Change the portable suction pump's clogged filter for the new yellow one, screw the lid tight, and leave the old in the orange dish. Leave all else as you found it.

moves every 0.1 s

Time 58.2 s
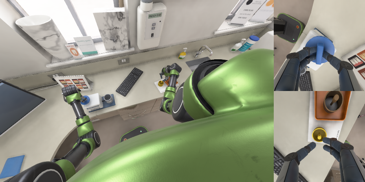C562 R570705398500600500561500421018t500482646i512517647m488517647e553650302 L379690331504600497424505565011t500514645i512487646m488487646e431651247 E473562

R500500499
hold
hold
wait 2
R500508499
R499518500
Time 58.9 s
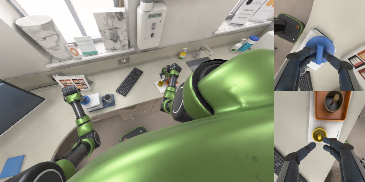C562 R570706398500600500561500421018t500482646i512517647m488517647e553650302 L379690331504600497424505565011t500514645i512487646m488487646e431651247 E473562

R499526500
R499527500
R499523500
R499517499
R500511499
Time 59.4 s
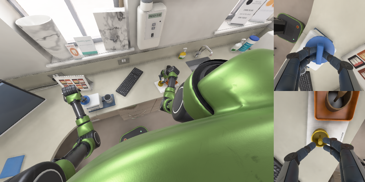C562 R570716398500600500561500421018t500482646i512517647m488517647e553649303 L379690331504600497424505565011t500514645i512487646m488487646e430651247 E473562

hold
hold
R500500499
hold
hold
Rt500505500i500494500m500494500
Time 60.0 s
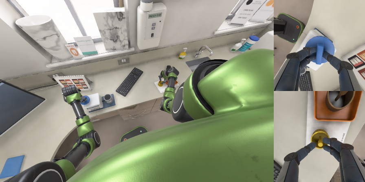C562 R570717398500600500561500421017t500482646i512517647m488517647e553649303 L379690331504600497424505565011t500514645i512487646m488487646e430651247 E473562

hold
Rt500505500m500494500
Rt500505500i500494500m500494500
Rt500505500i500494500m500494500
Rt500501500i500494500m500498500
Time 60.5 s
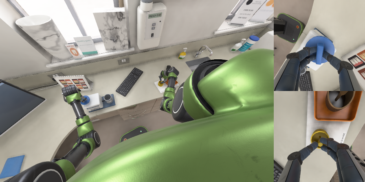C562 R570717398500600500561500421004t500488646i512509648m488510648e553649303 L379690331504600497424505565011t500514645i512487646m488487646e431651247 E473562

Rt500503499i500498499m500497499
Rt500506497i500496498m500494497
Ri500498498m500495498
R500498498t500505498m500496498
R500493498
R500485498
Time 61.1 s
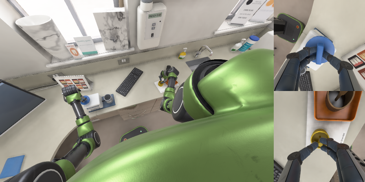C562 R570717398500600500561500421003t500489646i512509647m488510647e553649303 L379690331504600497424505565011t500514645i512487646m488487646e430651247 E473562

R500474499
R500461499
R499455499i500497499
R499455498
R499462498m500495498
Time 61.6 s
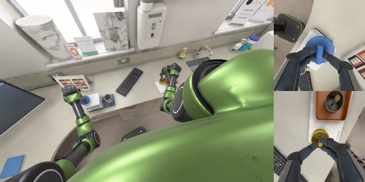C562 R570704398500600501561500421003t500489646i512509647m488510647e553650302 L379690331504600497424505565011t500514645i512487646m488487646e430651247 E473562

R500472498
R500482499t500505498
R500490499 Lt500486493i500510496m500510496
hold
Ri500496498
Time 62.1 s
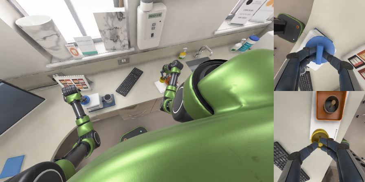C562 R570697398500600500561500421003t500489645i512509647m488510647e553649302 L379690331504600497424505565011t500514645i512486646m488486646e430651247 E473562

hold
hold
R490497495500498501500i500497499
R477495490500496501500
R456492483500491500500
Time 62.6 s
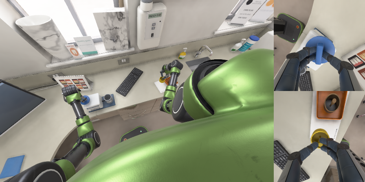C562 R568696397500600500562500422003t500489645i512509646m488510647e552650301 L379690331503600497424505565011t500514644i512486646m488486646e430651247 E473562

R439490477500487500500
R425487472500483500500
R417486469500481500500
R413485467500479500500
R412486467500477500500
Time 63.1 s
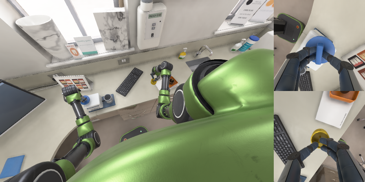C562 R541692388501600501577500436003t500489645i512509646m488510647e545653292 L379690331504600497424505565011t500514644i512486646m488486646e431651247 E473562

R412486466499476501500
R412486467499476501500
R411486466499476501500
R411486467500475501500
R410488466500475501500
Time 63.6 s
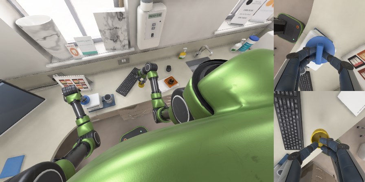C562 R507687376501600500593499464003t500489645i512509646m488510647e540654287 L379690331503600497424505565011t500514644i512486646m488486646e431651247 E473562

R410489467500475501500
R410491467499476501500 Lt500487495i500511495m500512495
R410493467499476501500
R410496466499477501500
R410496467500478501500
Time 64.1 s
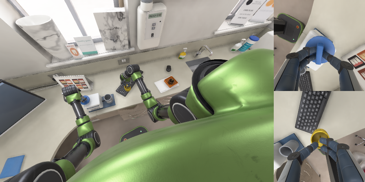C562 R472684363501600500600499496003t500489645i512509646m488510647e532653291 L379690331504600497424505565011t500514645i512487646m488486646e431651247 E473562

R410497467500479501500
R410497467500480501500
R410497467500481501500
R414499468500482501500
R429509474500486501500
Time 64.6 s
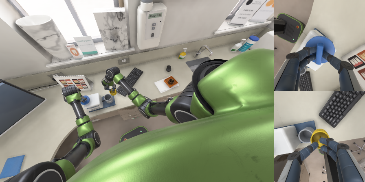C562 R438683351501600501597499522003t500489645i512509646m488510647e516648297 L379690331504600497424505565011t500514645i512487646m488486646e431651247 E473562

R449519480500490501500
R471522488
R486520494
R496513498
R499508499
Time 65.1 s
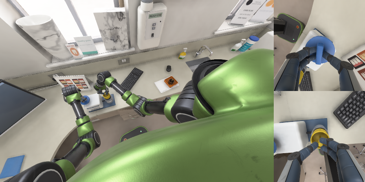C562 R425690346501600501595499531003t500489645i512509646m488510647e509645298 L379690331504600497424505565011t500514645i512487646m488486646e431651247 E473562

hold
hold
R501500500
hold
hold
hold
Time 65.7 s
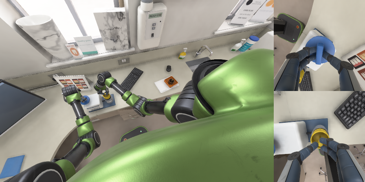C562 R425691346500600501595499531003t500489645i512509646m488510647e509645298 L379690331504600497424505565011t500514645i512487646m488486646e431651247 E473562

hold
R503499500
hold
hold
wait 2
R502502497
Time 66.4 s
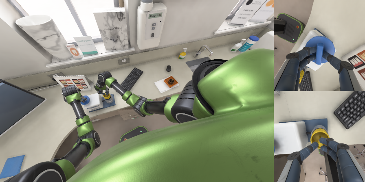C562 R425691346500600501595499531003t500489645i512509646m488510647e509645298 L379690331504600497424505565011t500514645i512487646m488486646e431651247 E473562

R502504496
R502507496
R501508497
R501511498
R501514499
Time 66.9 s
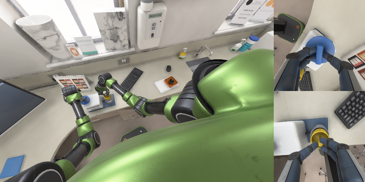C562 R425695346500600501595499531003t500489645i512509646m488510647e510645298 L379690331504600497424505565011t500514645i512487646m488486646e431651247 E473562

R501520499
R501525500
R501531499
R501534500
R501533499
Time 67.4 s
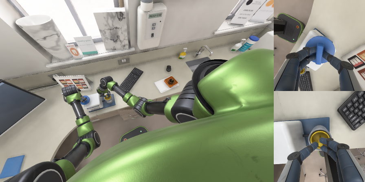C562 R425706346501600500595499531003t500489645i512509646m488510647e510645298 L379690331504600497424505565011t500514645i512487646m488486646e431651247 E473562

R501528500
R502520499
R502512499
R502506499
hold
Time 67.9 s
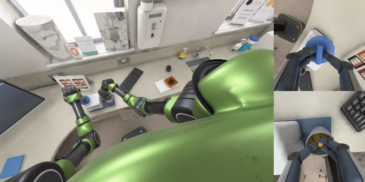C562 R425712346500600501595500531003t500489645i512509646m488509647e510645298 L379690331504600497424505565011t500514645i512487646m488486646e431651247 E473562

hold
hold
hold
R501499500
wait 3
Ri500498500m500495498
Rt500502499i500499500m500498499
Rt500499500i500501500m500501500
R501500499t500498500i500502500m500502500
Rt500497500i500503500m500503500
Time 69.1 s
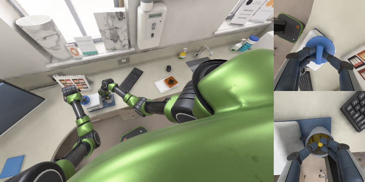C562 R425712346500600501595499531005t500488645i512510647m488511647e510645298 L379690331504600497424505565011t500514645i512487646m488486646e431651247 E473562

Rt500496500i500504500m500504500
Rt500497500
R501499499t500499500i500503500m500503500
Rm500501500
R501493499
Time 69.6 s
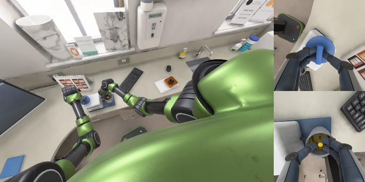C562 R425712346500600501595499531013t500485645i512514647m488515647e510645298 L379690331504600497424505565011t500514645i512487646m488486646e431651247 E473562

R502485499
R503469500 L509499502
R506453501500501500500 L520499505500499500500
R524450507499504500500 L539500511500498500500
R547458514499508500500 L557501517
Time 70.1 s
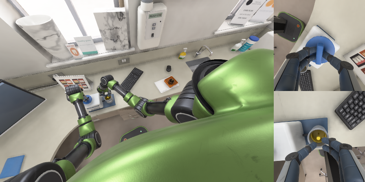C562 R428699347500600500596500529013t500485645i512514647m488515647e512646297 L386690333504600497423505564011t500514645i512487646m488486646e433651247 E473562

R569471521499512500500 L572501522500497500500
R581482525500515500500 L582501524500497500500
R587488527500517500500 L584502525500496500500
R588491528500519500500 L583503524500496500500
R588492527500520499500 L568509520
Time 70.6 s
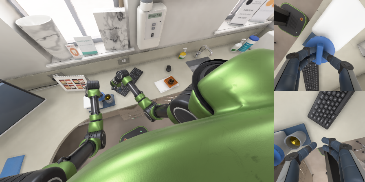C562 R458692357499600500600501508013t500485645i512514647m488515647e526652291 L415692343503600497421505561011t500514645i512487646m488486646e439651249 E473562

R587492527500521499500 L549515514
R580493525500520499500 L528518508500499499500
R571494522500518499500 L514516503
R556495517500514499500 L505511501
R541497512500510499500
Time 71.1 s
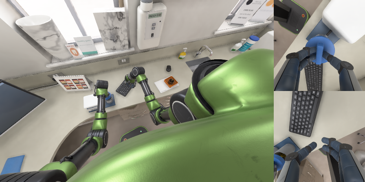C562 R486690366499600500599501485013t500485645i512514647m488515647e536654286 L425697346504600497420505560011t500514645i512487646m488486646e443650252 E473562

R525498507500506499500 L501503499
hold
hold
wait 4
L499499498
R499499498
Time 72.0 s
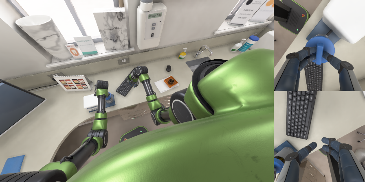C562 R490689367500600500598500481013t500485645i512514647m488515647e538654285 L425698346504600497420505560011t500514645i512487646m488486646e443650251 E473562

L498499498
hold
hold
hold
L501504499
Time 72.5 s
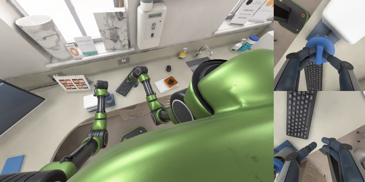C562 R490689367500600500598500481013t500485645i512514647m488515647e538654285 L425698346504600497420505560011t500514645i512487646m488486646e443650251 E473562

L501508499
L501512499
L501512499
L500511499
L500510499
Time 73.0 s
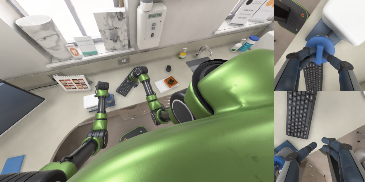C562 R490689367500600500598500481013t500485645i512514647m488515647e538654285 L425702346504600496420505560011t500514645i512487646m488486646e443650251 E473562

L500509499
L500507499
L500506499
L500505499501502500500
L500504499501508500500
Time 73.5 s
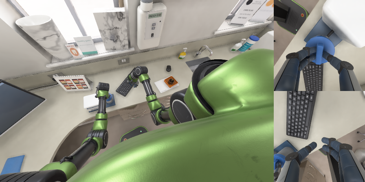C562 R490689367500600500598500481013t500485645i512514647m488515647e538654285 L425705346504600497420505560011t500514645i512486646m488486646e443651251 E473562

L500502499501515500500
L500501499500519500500
L500501499500519500500
L500501499500514500500
hold
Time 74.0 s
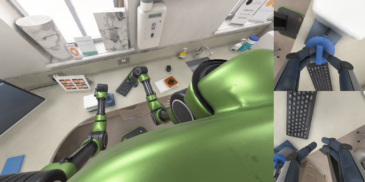C562 R490689367500600500598500481013t500485645i512514647m488515647e538654286 L425705346503600496435505576011t500514645i512486646m488487646e442651249 E473562

hold
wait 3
L501499499t500494498i500506498m500506498
L501497499t500501500i500501500m500501500
L504497501501500501500t500502500i500499500m500499500
L507497503t500502500i500497500m500497500
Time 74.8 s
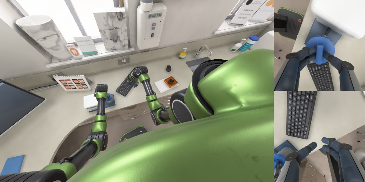C562 R490689367500600500598500481013t500485645i512514647m488515647e538654286 L425705346503600496436505577014t500516645i512485646m488486646e442651248 E473562

L514497503502500502500t500503500i500496500m500496500
L520497501502499502500t500508500i500492500m500492500
L527498494502493502500t500518500i500485501m500485501
L532499487503486502500t500518499
L529500481502480502500t500514499m500490500
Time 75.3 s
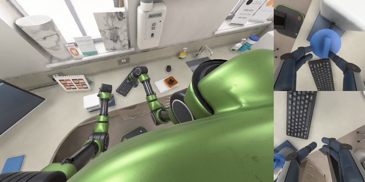C562 R490689367500600500598500481013t500485645i512514647m488515647e538654285 L433704346501600499432501573045t500535645i512472647m488473647e445652247 E473562

L522500478502478501500i500496500
L512500476500476501500
L502500477500476500500t500496500
L491500479500475500500t500494500
L482500483500475500500t500493500
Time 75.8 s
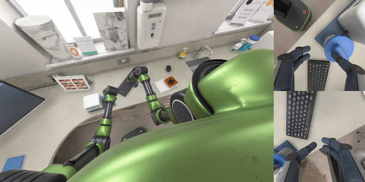C562 R490689367500600500598500481013t500485645i512514647m488515647e537654285 L437704338500600501413499550052t500538645i512468647m488468646e446653242 E473562

L474501493500475500500t500496501
L470501505499475500500t500498501
L472501518499475500500
L477500527499476500500
R500500500 L487500531500481500500t500503501
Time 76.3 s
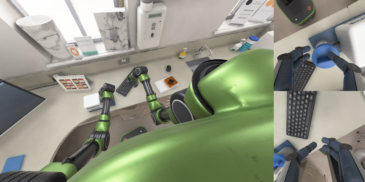C562 R490689368500600500598500481013t500485645i512514647m488515647e538654286 L428705341500600500402500519046t500531645i512468647m488468646e445651251 E473562

L497499532500486500500
L507499528
L516498523t500502500
L523499514
L527499506
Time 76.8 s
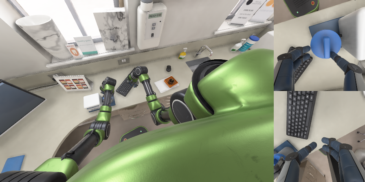C562 R490689367500600500598500481013t500485645i512514647m488515647e538654285 L431705351500600500400500506051t500536646i512468647m488468646e446645263 E473562

L527500495t500498500
L525500487t500496499
L520500480t500495499
L513500475t500494499
L504500471t500495499
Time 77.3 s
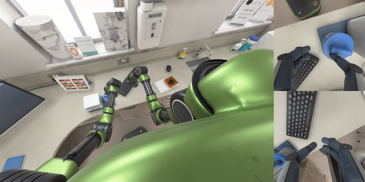C562 R490689367500600500598500481013t500485645i512514647m488515647e538654285 L439705347499600500400499507049t500534645i512468647m488468646e449647259 E473562

L494500470t500496500
L484501474500499500500
L475501480
L469501492t500502500
L468500503t500504501
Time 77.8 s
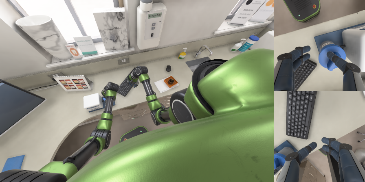C562 R490689367500600500598500481013t500485645i512514647m488515647e537654286 L434705339499600500400499506043t500528645i512468647m488468646e446650252 E473562

L473500514t500505501
L481500522t500506501
L491500527
L500500527t500505500
L510499524
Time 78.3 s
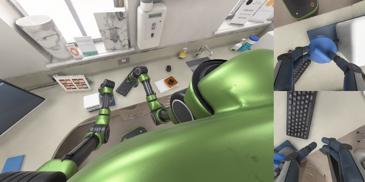C562 R490689367500600500598500481013t500485645i512514647m488515647e538654286 L427706347500600500400500506049t500534646i512468647m488468646e445647259 E473562

L516499518
L508499505
L496500493t500498500
L485500485t500497500
L482501482t500497500
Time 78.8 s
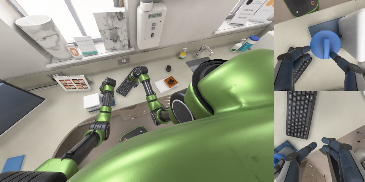C562 R490689367500600500598500481013t500485645i512514647m488515647e537654285 L428706349499600500400499506050t500535646i512468647m488468646e445646261 E473562

L486500486t500498500
hold
hold
hold
hold
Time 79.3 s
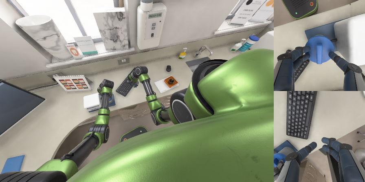C562 R490689367500600500598500481013t500485645i512514647m488515647e538654285 L425706346500600500400500506049t500534646i512468647m488468646e444648258 E473562

hold
Lt500496500i500504500m500504500
Lt500495500i500505500m500505500
Lt500495500i500505500
Lt500495500i500505500m500505500
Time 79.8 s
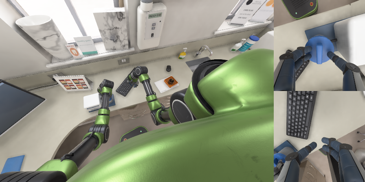C562 R490689367500600500598500481013t500485645i512514647m488515647e538654285 L425706346499600500400499506039t500529646i512473647m488472646e444648258 E473562

Lt500495500i500505500m500505500
Lt500495500i500505500m500505500
Lt500495500i500505500m500505500
Lt500495500i500505500m500505500
Lt500495500i500505500m500505500
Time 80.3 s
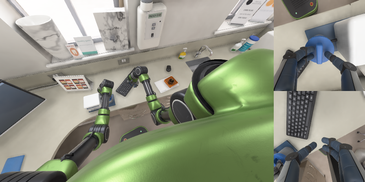C562 R490689367500600500598500481013t500485645i512514647m488515647e538654285 L425706346499600500400499506024t500521646i512480647m488480646e444648258 E473562

Lt500495500i500505500m500505500
Lt500495500i500505500m500505500
Lt500495500i500505500m500505500
Lt500495500i500505500m500505500
Lt500499500i500501500m500505500
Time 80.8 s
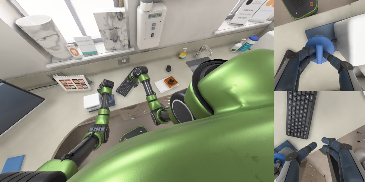C562 R490689367500600500598500481013t500485645i512514647m488515647e538654285 L425706346499600500400499506014t500516646i512485647m488486647e444648258 E473562

Li500500499m500505500
Lt500487495i500511496m500508497
Lt500475487i500521491m500517492
Lt500467480i500527487m500524487
L500499499500502500500
L500499499500510500500
L500499499500520500500
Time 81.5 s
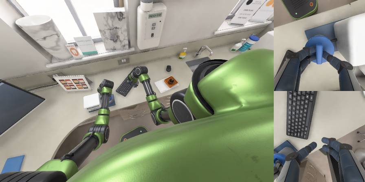C562 R490689367500600500598500481013t500485645i512514647m488515647e538654285 L425706346500600500400500508010t500514645i512486646m488488646e444648258 E473562

L500499499500531500500
L500499499500538500500
L500499499501543500500
L500499499501544500500
L500499499501542501500
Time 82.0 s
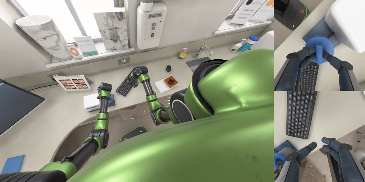C562 R490689367500600500598500481013t500485645i512514647m488515647e538654285 L425706346500600499415501553010t500513645i512486647m488488646e444651250 E473562

L500499499501537501500
L500499499501531501500
L500498499501526500500
L500498499501519500500t500470482i500528486
L500498499501513500500
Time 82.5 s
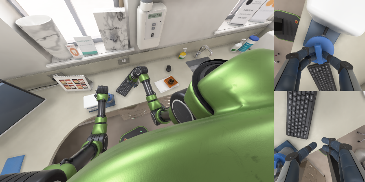C562 R490689367500600500598500481013t500485645i512514647m488515647e538654285 L425706346500600500443500582010t500514645i512484647m488489646e443652245 E473562

L500499499501510500500
L500499499500498500500i500531485m500521489
hold
hold
hold
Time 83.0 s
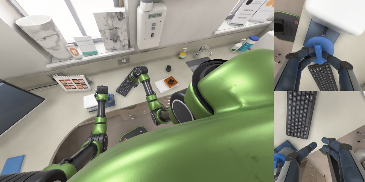C562 R490689367500600500598500481013t500485645i512514647m488515647e538654285 L425707346500600499442500582010t500513645i512483647m488489646e442652246 E473562

hold
L500499499501498500500t500479490i500521492m500515493
L500499499501494500500t500495498i500505499m500504499
L500499499501490500500t500501500i500499500m500499500
L500498499501488500500t500502500i500498500m500498500
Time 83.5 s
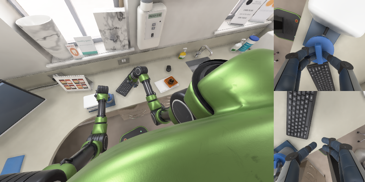C562 R490689367500600500598500481013t500485645i512514647m488515647e538654286 L425706346500600500438500578013t500515645i512483647m488488647e443652246 E473562

L500494499501487500500t500503500i500496500m500497500
L500487498500487500500t500505500i500495500m500494500
L495469496500486500500t500509500i500494500m500490500
L486453493500487500500t500507500
L466448488i500498499m500495500
